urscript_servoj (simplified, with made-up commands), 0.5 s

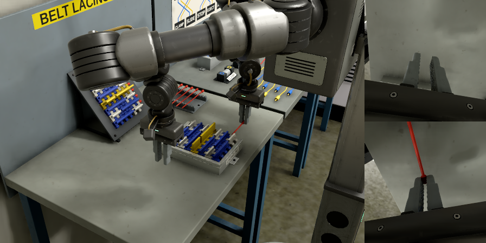R joints 72 3 -121 122 -72 -32 -62, 275 -88 45, 0 -1 -100, 100 0 0, 7. L joints 86 52 -119 132 -67 -23 76, 338 326 121, 0 0 -100, 100 0 0, 18. Torso joints 906. Base. Camera -181 1057 815, 44 -71 -54, -85 -53 0
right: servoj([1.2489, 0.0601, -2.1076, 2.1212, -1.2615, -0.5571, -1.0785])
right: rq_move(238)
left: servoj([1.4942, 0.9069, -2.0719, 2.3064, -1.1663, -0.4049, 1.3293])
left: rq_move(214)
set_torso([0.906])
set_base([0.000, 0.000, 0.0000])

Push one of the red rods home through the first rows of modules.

right: servoj([1.2856, -0.1547, -2.1154, 1.9574, -1.2107, -0.4443, -1.0308])
right: rq_move(255)
left: servoj([1.5117, 0.8999, -2.0967, 2.3077, -1.1507, -0.4039, 1.3323])
set_base([0.000, 0.000, -0.0002])
